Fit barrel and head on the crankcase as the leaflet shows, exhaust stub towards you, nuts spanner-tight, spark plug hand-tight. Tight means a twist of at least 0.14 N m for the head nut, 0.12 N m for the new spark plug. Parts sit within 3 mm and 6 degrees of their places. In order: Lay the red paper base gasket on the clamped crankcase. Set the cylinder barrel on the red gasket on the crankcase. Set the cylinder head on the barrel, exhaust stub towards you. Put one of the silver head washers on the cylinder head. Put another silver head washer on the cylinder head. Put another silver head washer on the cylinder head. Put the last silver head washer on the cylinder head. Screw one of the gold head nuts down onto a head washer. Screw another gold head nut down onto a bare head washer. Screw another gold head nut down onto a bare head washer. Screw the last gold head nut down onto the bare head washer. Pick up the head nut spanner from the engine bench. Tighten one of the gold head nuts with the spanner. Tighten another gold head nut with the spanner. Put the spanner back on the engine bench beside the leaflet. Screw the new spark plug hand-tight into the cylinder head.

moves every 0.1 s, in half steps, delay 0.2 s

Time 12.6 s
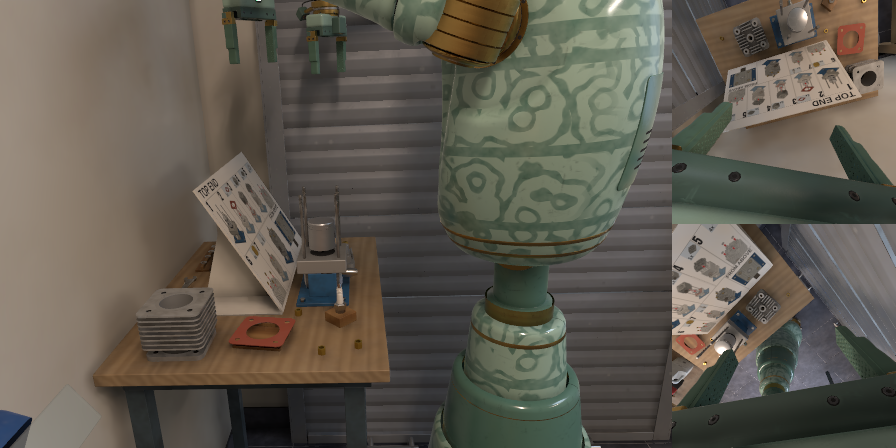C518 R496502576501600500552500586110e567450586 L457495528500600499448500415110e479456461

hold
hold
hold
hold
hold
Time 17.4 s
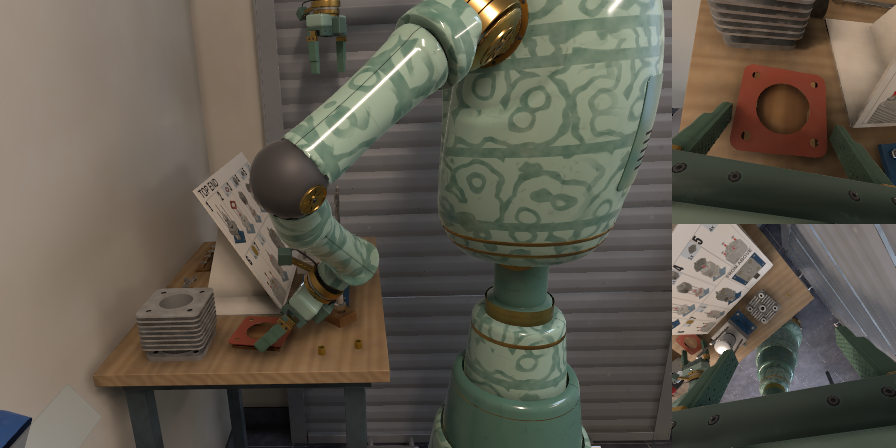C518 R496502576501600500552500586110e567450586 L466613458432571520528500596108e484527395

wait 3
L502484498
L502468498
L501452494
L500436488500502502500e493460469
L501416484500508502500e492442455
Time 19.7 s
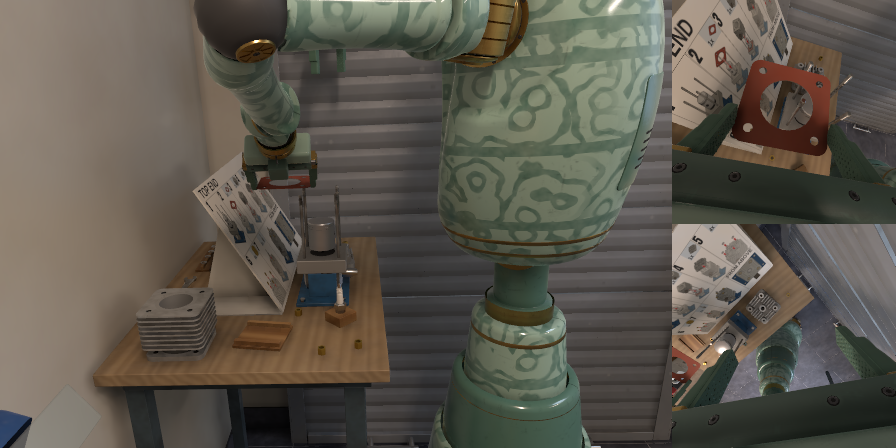C518 R496502576501600500552500586110e567450586 L475550488499570571600500501100e476482383

L538528534502500500500
L519524515
L507510505
hold
hold
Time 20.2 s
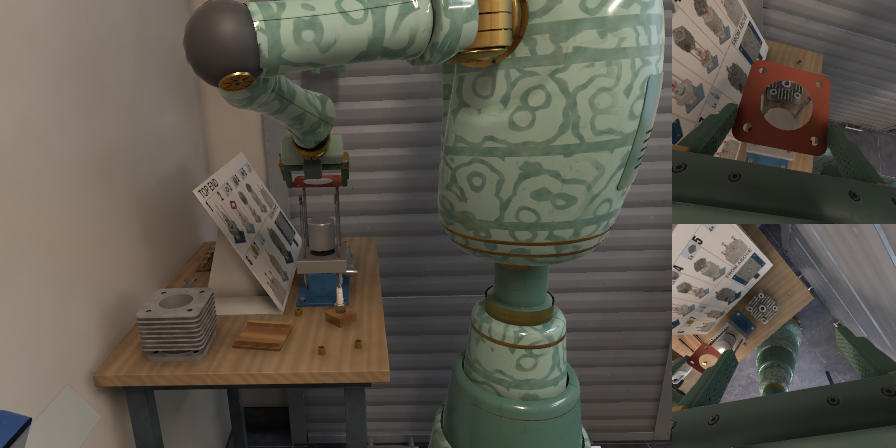C518 R496502576501600500552500586110e567450586 L488555501502570571600500497100e470490397

hold
L500504498
L500510498500500498500
L500510500
L502508500
L502508500498502500500
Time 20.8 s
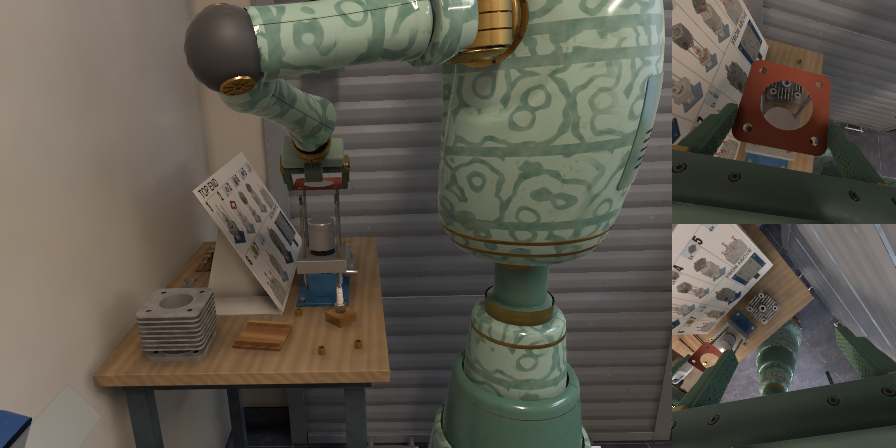C518 R496502576501600500552500586110e567450586 L488556501502570572600500498100e470491397

L500510500
L500510500
L500510498
L502508498
L502508500
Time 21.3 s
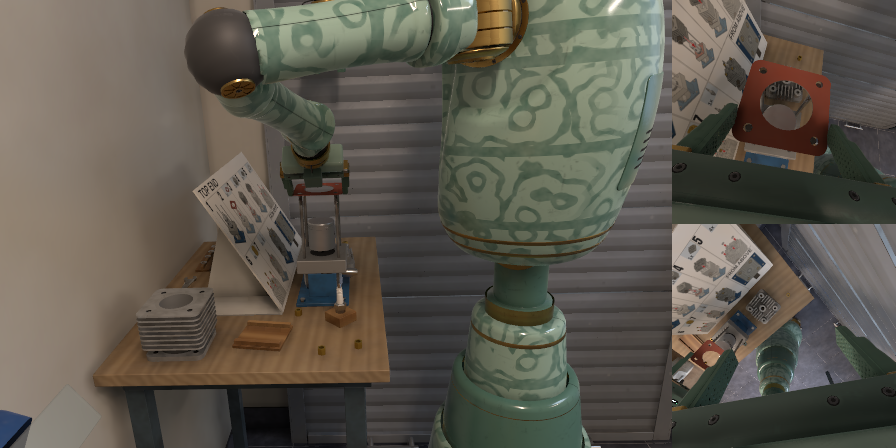C518 R496502576501600500552500586110e567450586 L488559501503571571600499497100e469492398

L500498498
hold
hold
L502498500
hold
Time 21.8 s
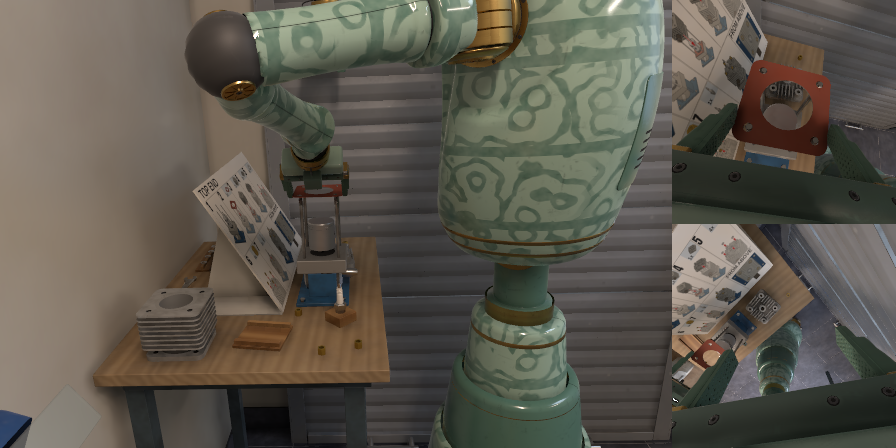C518 R496502576501600500552500586110e567450586 L488560501503570571600499497100e469492398

hold
L502500500
L502502500
L502504500
L500504500
L500504500
L500504498
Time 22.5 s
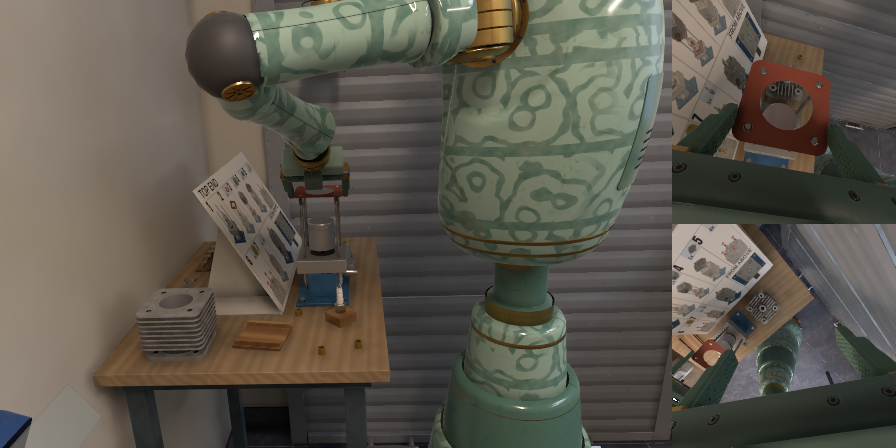C518 R496502576501600500552500586110e567450586 L488560501503571571600499497100e469493398

L500504498
L502504500
L502502500
hold
hold
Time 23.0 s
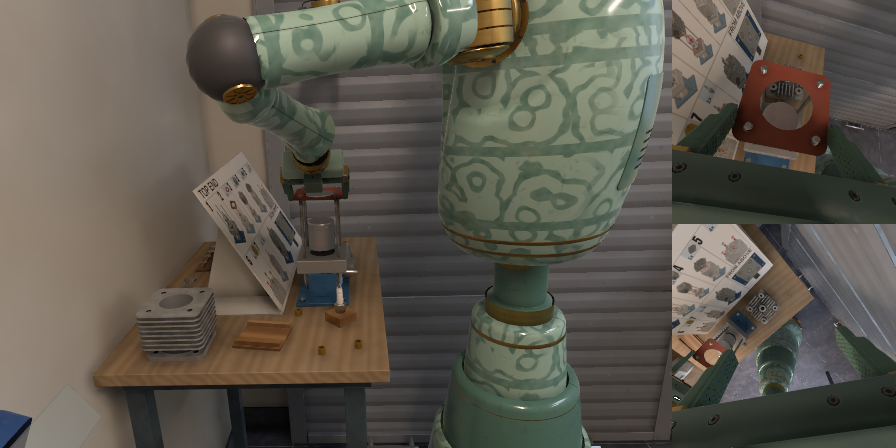C518 R496502576501600500552500586110e567450586 L488561501503570571600499497100e470493398

L500520500
L500540500
L502548500
L502548500502498498500
L502548500
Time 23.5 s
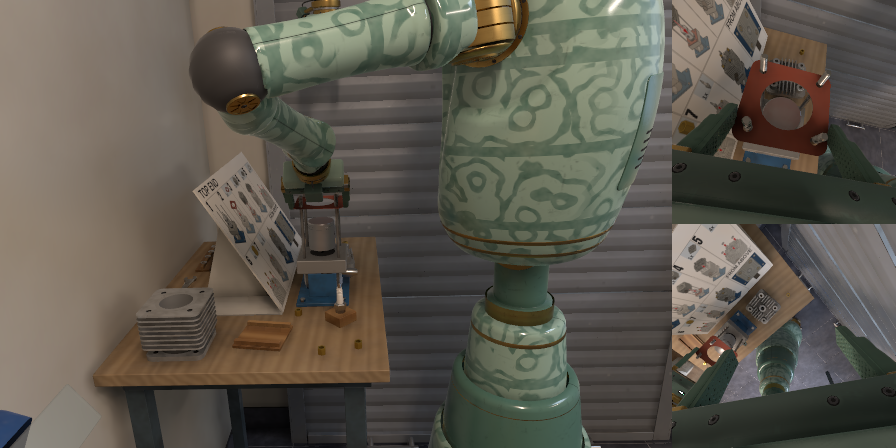C518 R496502576501600500552500586110e567450586 L488567501503571571600499497100e470496399

L500550498500500500500
L500548500
L500548500
L500548500
L500544500
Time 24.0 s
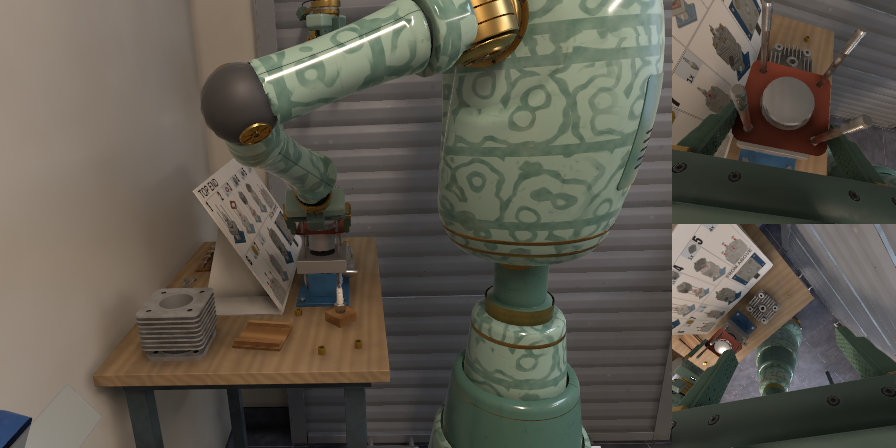C518 R496502576500600500552500586110e567450586 L488581501503570571600498497100e471505401

L502532500
L500522498
L502518500
L500514500
L502510500
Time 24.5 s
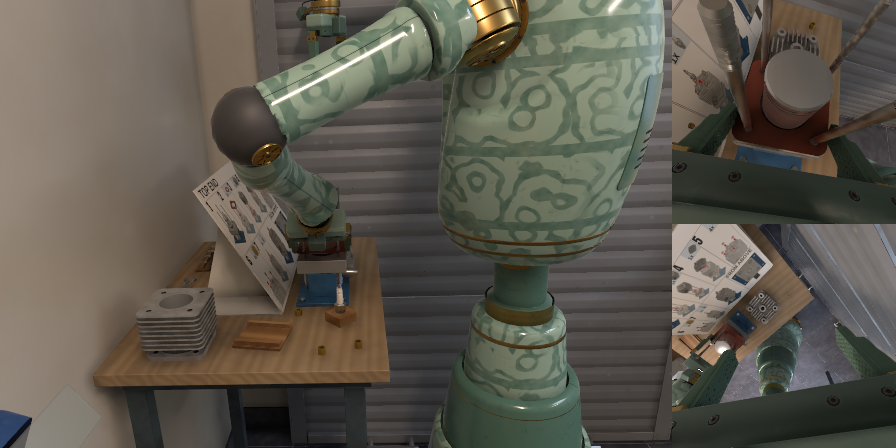C518 R496502576500600500552500586110e567450586 L488590501503570571600498497100e473512403

hold
hold
hold
L500498500500500500510
hold
hold
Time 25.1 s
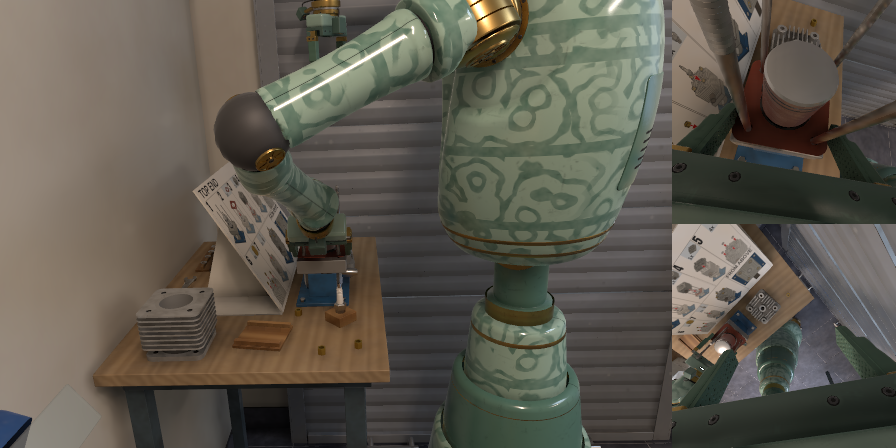C518 R496502576501600500552500586110e567450586 L489592501503570571600499497100e474514403

hold
L501492492
L500480478
L496468464500496500500
L488464453496492499500
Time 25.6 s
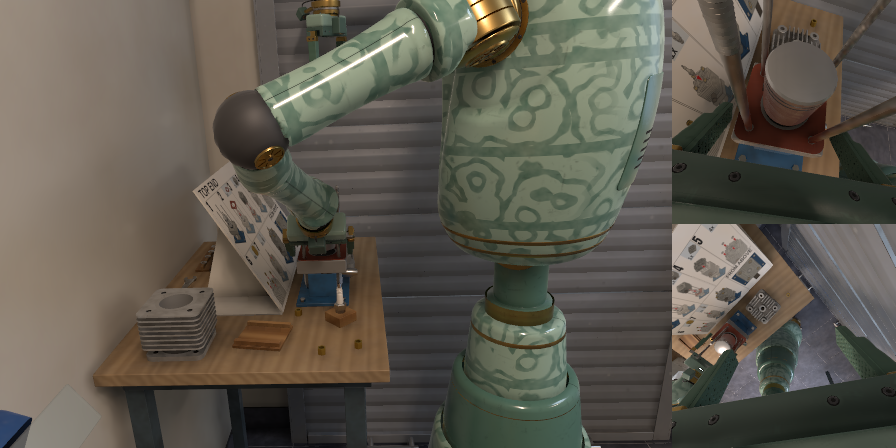C518 R496502576501600500552500586110e567450586 L489591500503570571600499497110e474513403

L467472445488478498500
L435486436477456498500
L415496427470440493500
L410500424468434489500
L409502426467434487500
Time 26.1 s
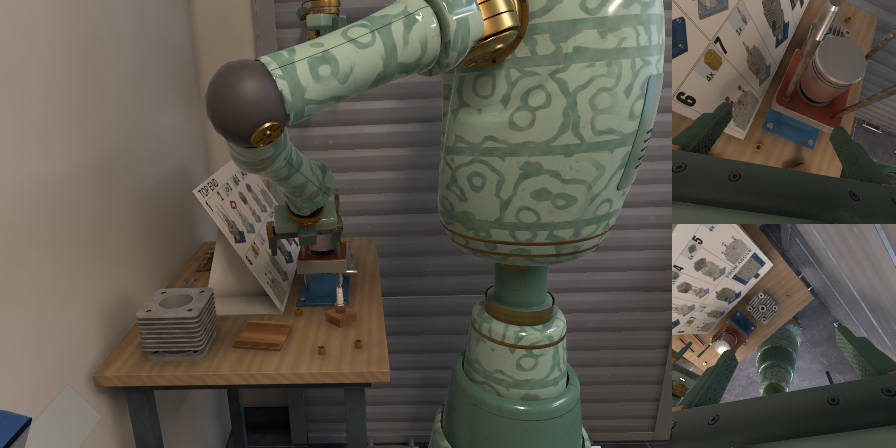C518 R496502576500600500552500586110e567450586 L478584486488578561598498521110e475505392

L407500430471434483500
L406500434472434478500
L407500440474434476500
L406500447477434473500
L403498455481432471500
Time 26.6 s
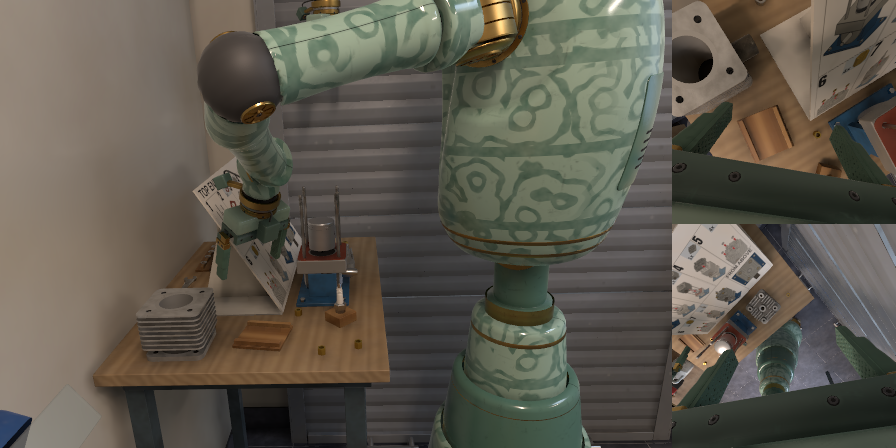C518 R496502576500600500552500586110e567450586 L453585466476594525567498574110e474498390

L405498463485434470500
L407502467489436469500
L427512476494448475500
L457528487497470484500
L483528493499486494500
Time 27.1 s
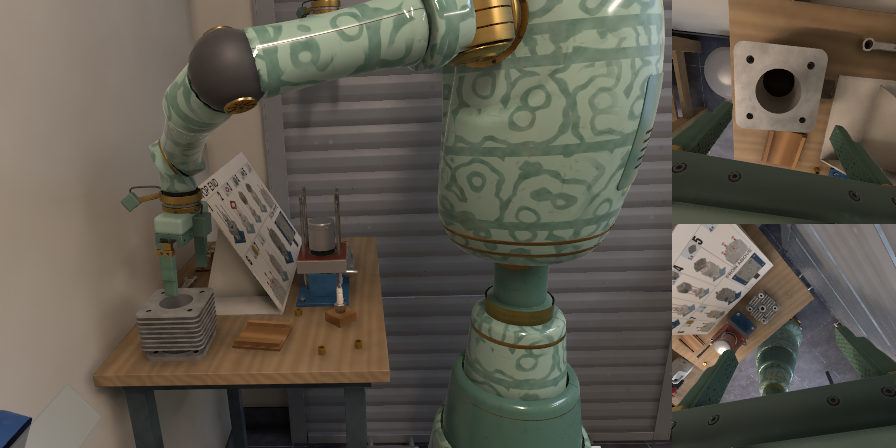C518 R496502576500600500552500586110e567450586 L428586455496600501512499599110e469496402

L495516497
hold
hold
hold
L500512500500502502500
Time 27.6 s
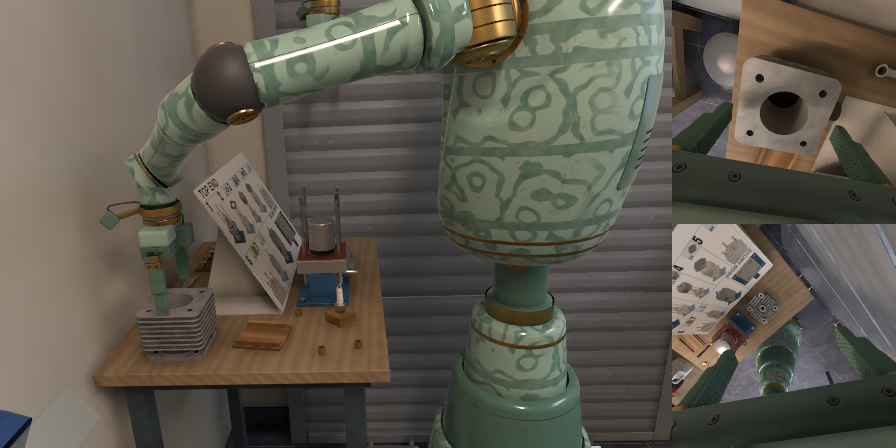C518 R496502576500600500552500586110e567450586 L424590454501600500502500600110e468500408

L502522500498504502500
L502518500
hold
hold
hold
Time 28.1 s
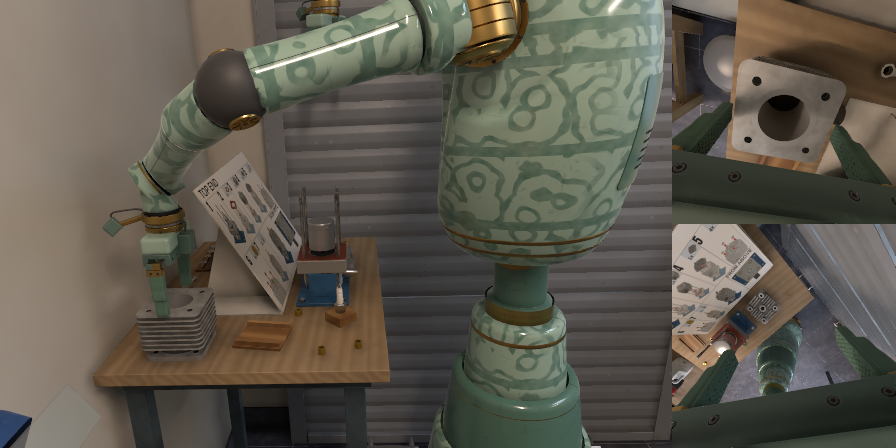C518 R496502576501600500552500586110e567450586 L424594454500600499504501600110e468502410

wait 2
L500504500
L500508500
L502510500500500498500
L502508500
L502510500
L500510500
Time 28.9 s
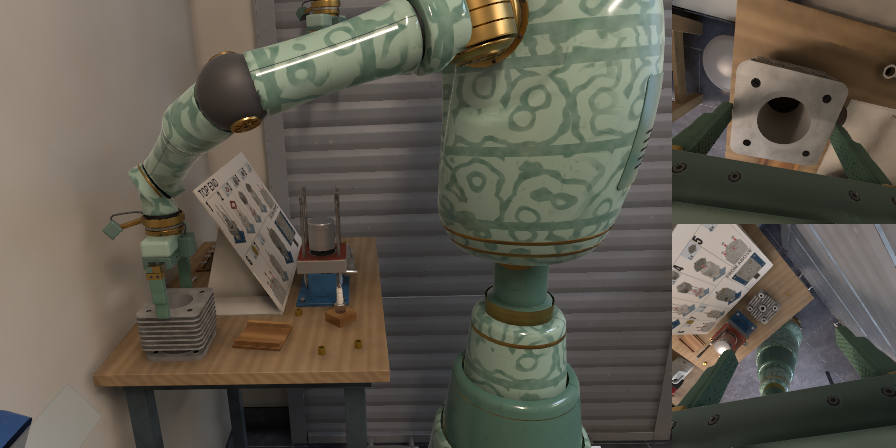C518 R496502576501600500552500586110e567450586 L424595454501600499504501600110e468503410

L500510500
L500508500
L502510500
L502510498
L500510498
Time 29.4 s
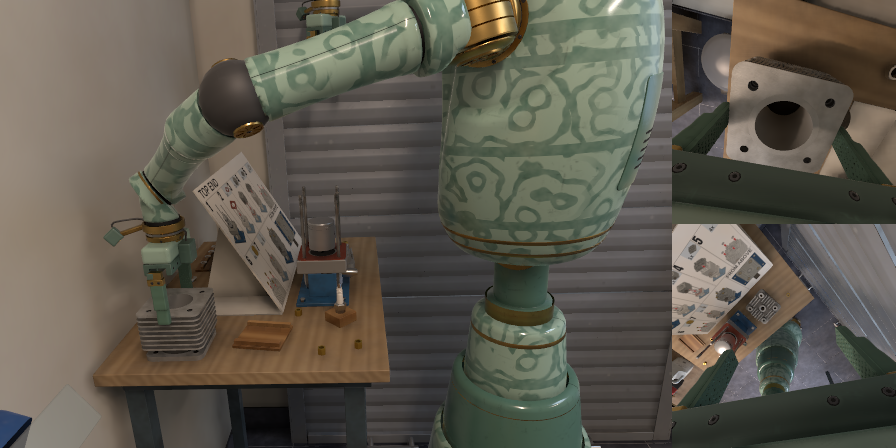C518 R496502576501600500552500586110e567450586 L424598454501600499504501600110e468505412

L500508500
L502508502
L502508500
L500506500
hold
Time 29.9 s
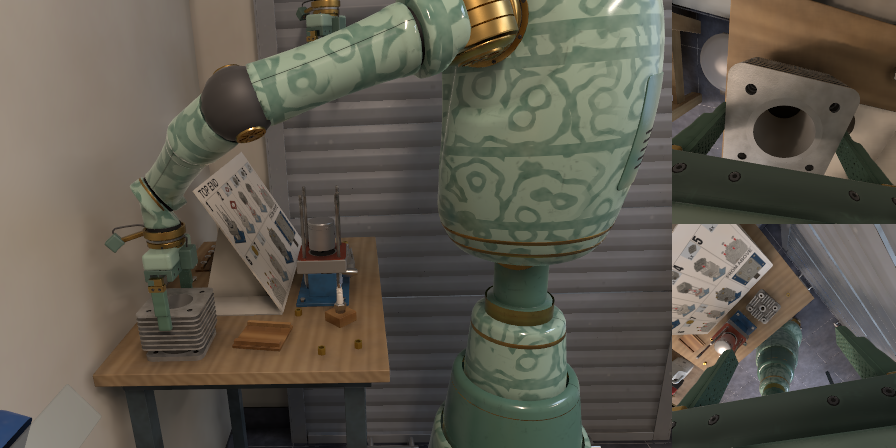C518 R496502576501600500552500586110e567450586 L424601454501600499504501600110e469506413

hold
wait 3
L502498498
hold
hold
hold
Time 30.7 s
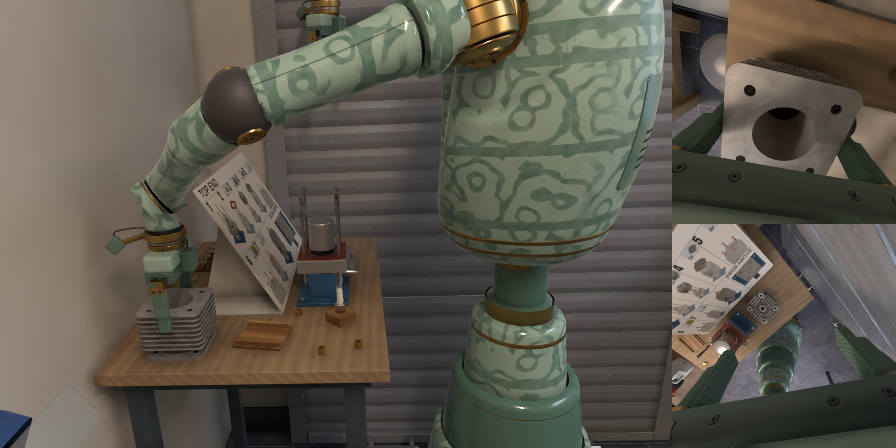C518 R496502576501600500552500586110e567450586 L425601454501600499504501600110e469507413

L500498500500500500460
L500498500500500500460
L502498500500500500460
L502498500500500500490
L502492500500500500490
L502478500500500500490
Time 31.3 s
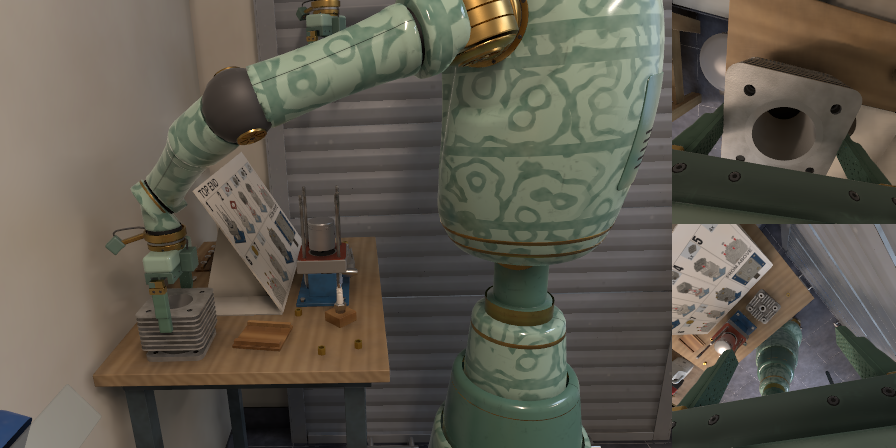C518 R496502576501600500552500586110e567450586 L425601454501600499504501600108e469507413

L502458498500502500500
L504434499
L517414491500512502500
L539412479500526502500e505446434
L561416478502538502500e514448425
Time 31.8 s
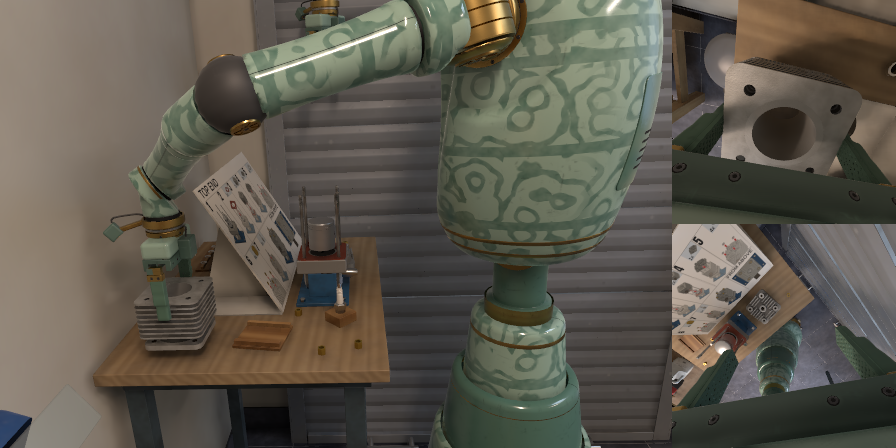C518 R495502576501600500552500586110e567450586 L426593453501600499506501600108e468503409

L580418491502548500500e519454430
L584414517502554500500e515462453
L582418541500554500500e505472483
L581420560500552500500e497476505
L581422564502552500500e492472513
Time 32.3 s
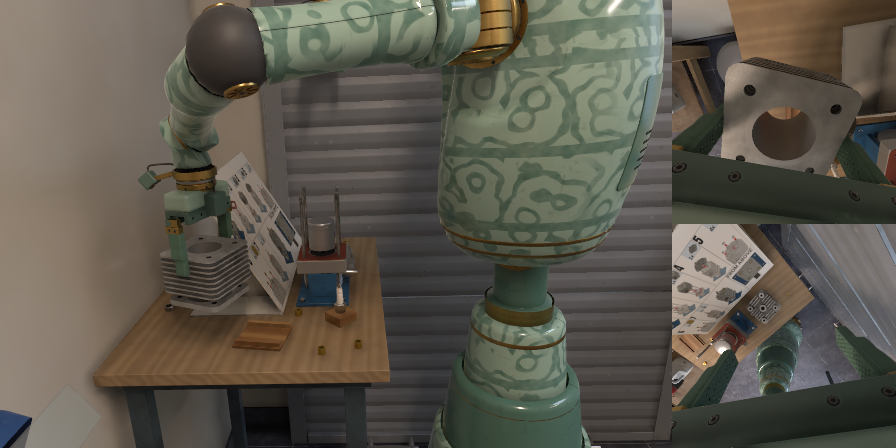C518 R495502576501600500552500586110e567450586 L443573452501600499545501589108e472491393

L579422562502552500500e488468524
L581422562502552500500e486468535
L580422564502552502500e485472543
L579424570502554502500e483468556
L574430579500554500500e480464576
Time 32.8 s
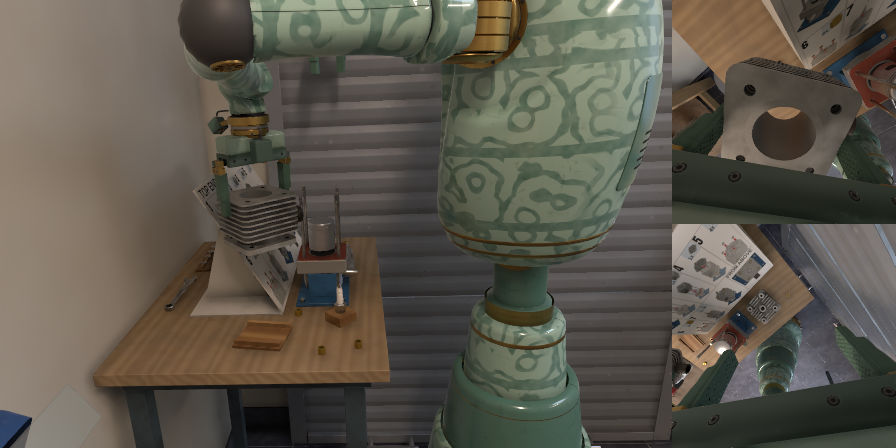C518 R495502576501600500552500586110e567450586 L464555468501600499581500558108e469484397

L564440591500552500500e481470596
L554448594502550500500e488472599
L548452593502548500500e496472600
L541466576502540500500e499486581
L531490550502526500500e501504555
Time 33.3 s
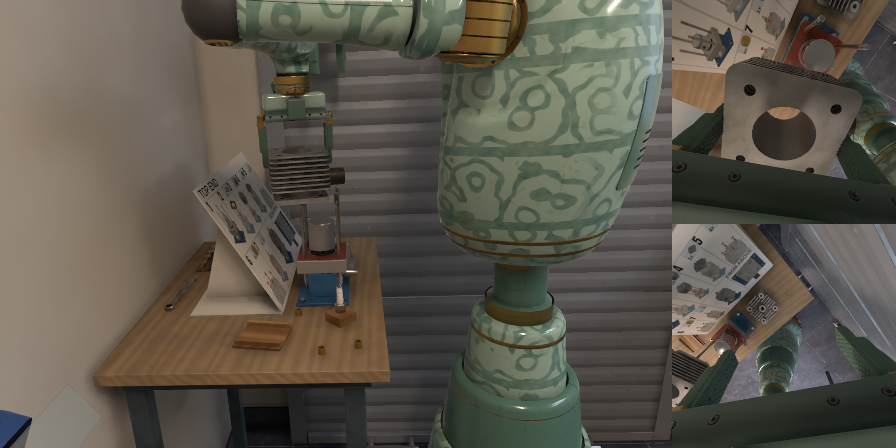C518 R495502576501600500552500586110e567450586 L481541490500600499599500513108e465477419

L516504524500514500500e501508530
Le502494514
L504494499
hold
hold
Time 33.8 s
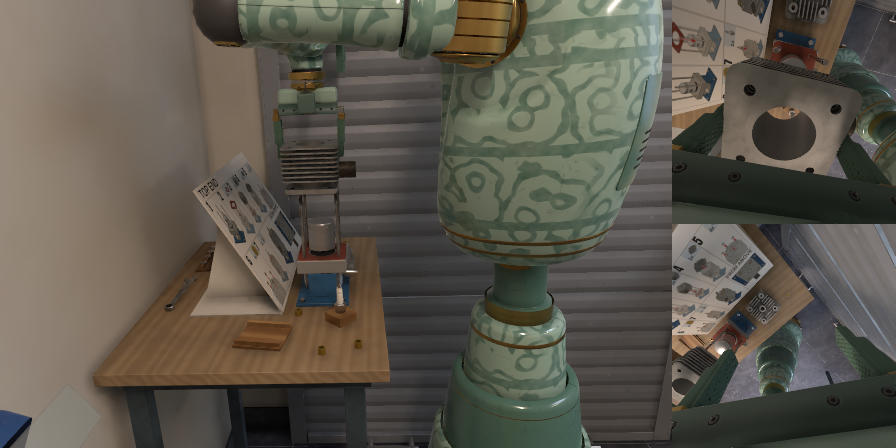C518 R495502576501600500552500586110e567450586 L485541500500600499600500495108e465477432

hold
L507494517
L513498532502498500500
L516502536
L512502526
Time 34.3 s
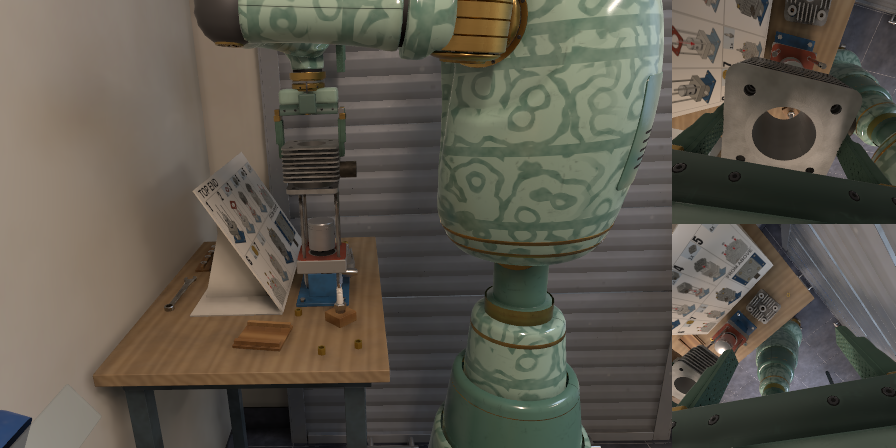C518 R495502576501600500552500586110e567450586 L486541502500600499600500496108e465477434

L506498513
hold
hold
hold
hold
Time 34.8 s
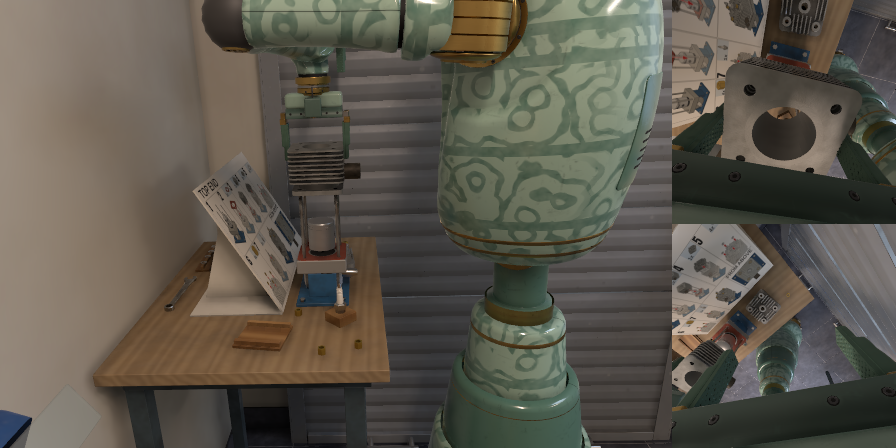C518 R495502576501600500552500586110e567450586 L488543507500600500600500496108e466479440

L502494500
L502500500
L504502497
L502502500
L502502500
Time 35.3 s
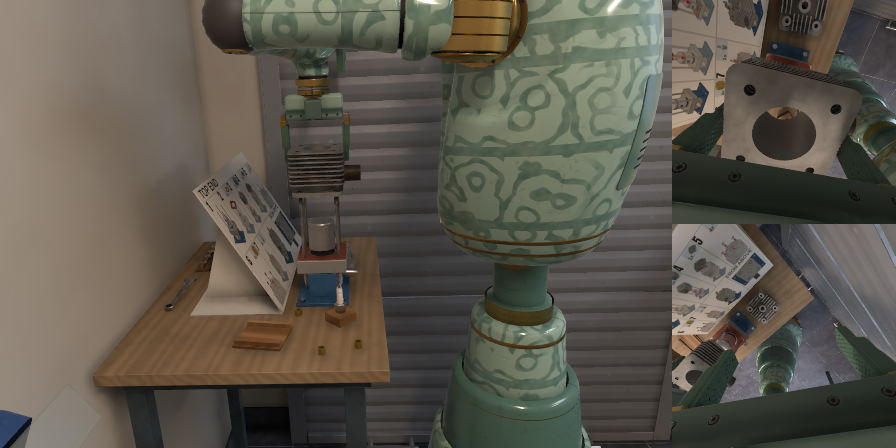C518 R495502576501600500552500586110e567450586 L488545507500600499600500496108e466479440

L502500500
L502496500
hold
hold
L504494499
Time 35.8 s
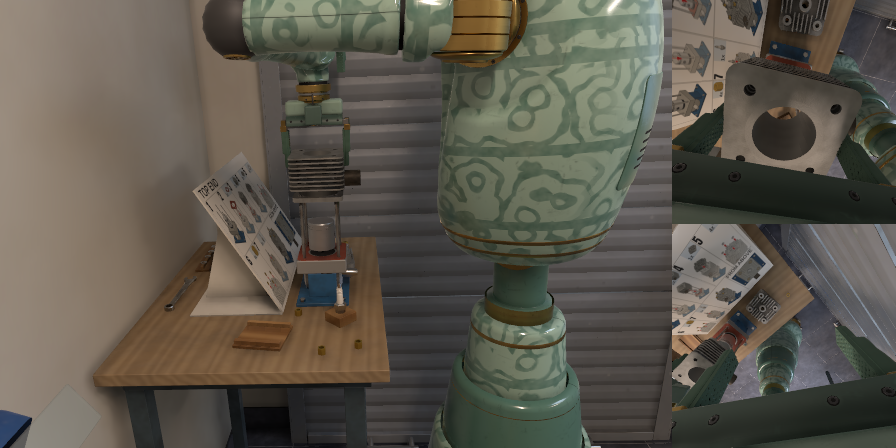C518 R495502576501600500552500586110e567450586 L488547507500600500600500496108e466481440

L502508500
L502524500
L502532500
L502532500
L502526500
L502520500
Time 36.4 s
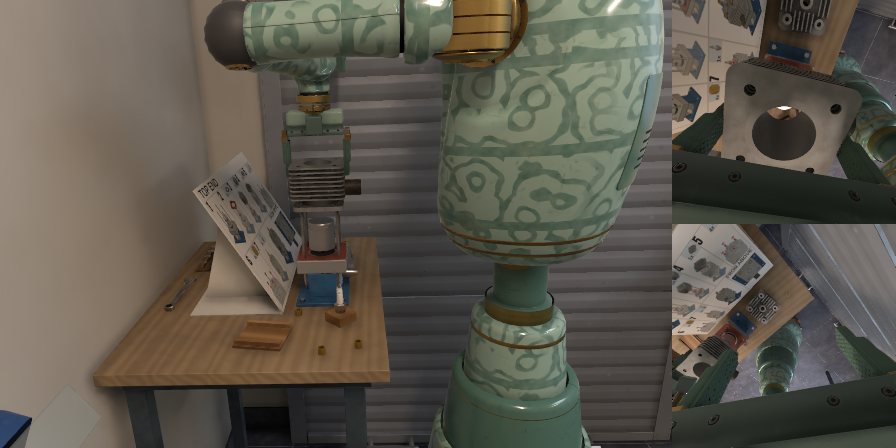C518 R495502576501600500552500586110e567450586 L488553507500600500600500496108e466485440

L502512500
L502506500
L502502500
L502504500
L502506500
